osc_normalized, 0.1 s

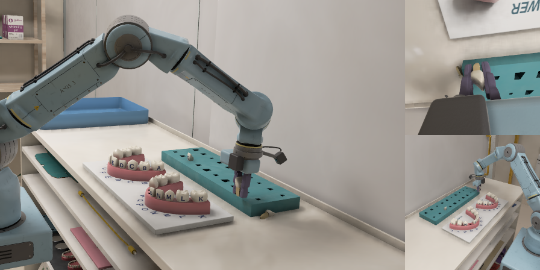R 597 -250 58, -6 1 -100, -10 100 2, 16. Base. Camera -87 -1200 471, 50 84 -23, 87 -50 6

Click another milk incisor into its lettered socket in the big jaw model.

[0.023, 0.002, 0.015, 0.042, -0.058, 0.028, 1.00, 0.000, 0.000, 0.000]
